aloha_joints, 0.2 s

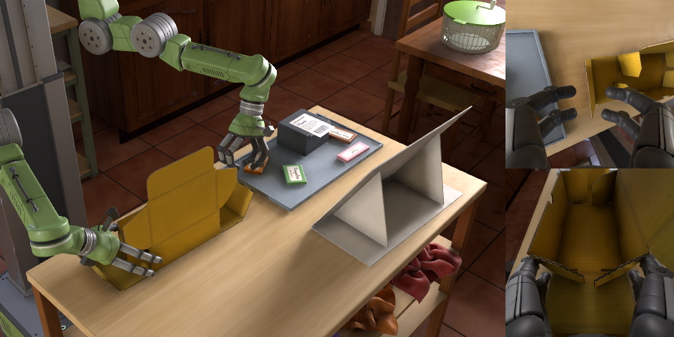R joints 11 8 50 22 84 -110 22, 559 -97 32, 2 76 -65, 100 -3 0, 126, tips 19 -76 145, 18 75 146, -18 72 147, -18 -74 147. L joints 17 1 87 2 57 -107 97, 573 247 102, 14 -37 -92, -18 -92 34, 38, tips 18 28 130, 18 -26 130, -18 -26 131, -18 25 131. Torso joints 745. Base. Camera 1498 -717 1068, -55 60 -59, 73 69 3
[0.303, 0.012, 1.513, 0.043, 1.003, -1.870, 1.697, 0.30, 0.018, 0.028, 0.130, 0.018, -0.026, 0.130, -0.018, -0.026, 0.131, -0.018, 0.025, 0.131, 0.192, 0.143, 0.869, 0.380, 1.472, -1.917, 0.376, 1.00, 0.019, -0.076, 0.145, 0.018, 0.075, 0.146, -0.018, 0.072, 0.147, -0.018, -0.074, 0.147, 0.745, 0.000, 0.000, 0.000]

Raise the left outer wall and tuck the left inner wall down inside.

[0.307, 0.020, 1.497, 0.039, 0.999, -1.852, 1.717, 0.29, 0.018, 0.026, 0.130, 0.018, -0.026, 0.131, -0.018, -0.025, 0.131, -0.018, 0.025, 0.131, 0.192, 0.143, 0.868, 0.380, 1.472, -1.917, 0.376, 0.96, 0.019, -0.074, 0.146, 0.018, 0.071, 0.147, -0.018, 0.072, 0.147, -0.018, -0.073, 0.147, 0.745, 0.000, 0.000, 0.000]
